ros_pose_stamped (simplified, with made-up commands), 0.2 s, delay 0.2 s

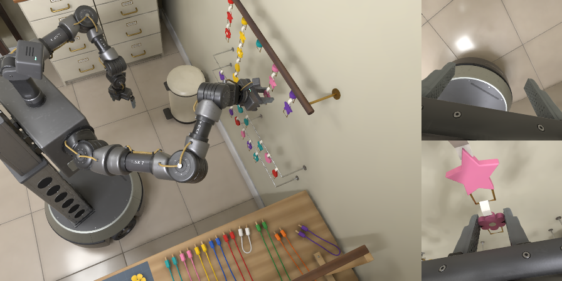R 658 -555 1097, 81 -33 -47, -38 -93 0, 37. L 420 131 577, 0 0 -100, 39 -92 0, 110. Base. Camera -29 -882 2085, 36 30 -88, 70 -71 4
right_pose: {position: {x: 0.6580, y: -0.5547, z: 1.0969}, orientation: {x: 0.842, y: -0.166, z: 0.503, w: 0.100}}
right_gripper: {position: 0.0374}
left_pose: {position: {x: 0.4202, y: 0.1308, z: 0.5767}, orientation: {x: -0.980, y: -0.199, z: 0.001, w: 0.000}}
left_gripper: {position: 0.1100}
base: {forward: 0.0000, left: 0.0000, turn_left: 0.000}

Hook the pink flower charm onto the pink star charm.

right_pose: {position: {x: 0.6603, y: -0.5554, z: 1.0866}, orientation: {x: 0.841, y: -0.166, z: 0.505, w: 0.100}}
right_gripper: {position: 0.0525}
left_pose: {position: {x: 0.4199, y: 0.1309, z: 0.5770}, orientation: {x: -0.980, y: -0.199, z: 0.001, w: 0.000}}
